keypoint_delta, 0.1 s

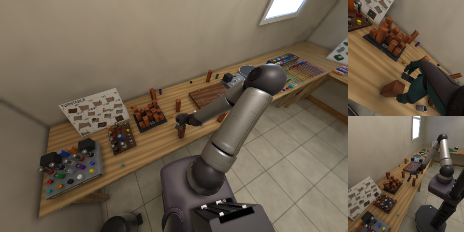R 51 741 446, 0 100 0, -49 0 87, 67, tips 15 6 125, 24 88 126, 6 88 126, -10 40 66, -21 39 60. Base. Camera 925, 0 82 58, 100 0 0

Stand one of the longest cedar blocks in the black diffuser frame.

R507503496503500495499501503t500500500i500500500m500500500r500501499l500500500 B500500500
